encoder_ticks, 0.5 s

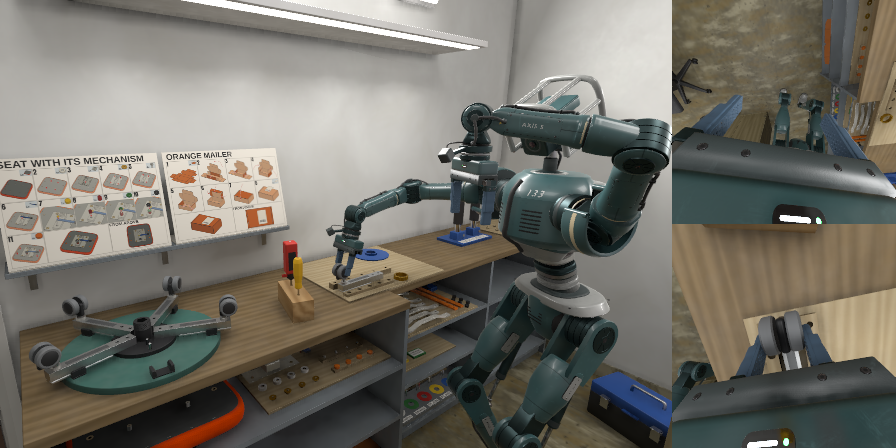R joints 80 56 -91 82 84 -65 3, 563 -341 873, 24 9 -97, 40 -92 1, 47. L joints 144 38 -120 91 130 -97 44, 431 213 1202, 0 0 -100, 0 -100 0, 110. Torso joints 385. Base. Camera 964 1003 1408, -26 -93 -25, -96 27 1
2958,2680,1015,2976,3006,1307,2086,47,3687,2485,680,3085,3527,942,2549,110,385,0,0,2048

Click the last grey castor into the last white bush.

2936,2673,1012,2963,2998,1327,2083,38,3685,2482,679,3081,3527,942,2547,110,385,0,0,2048
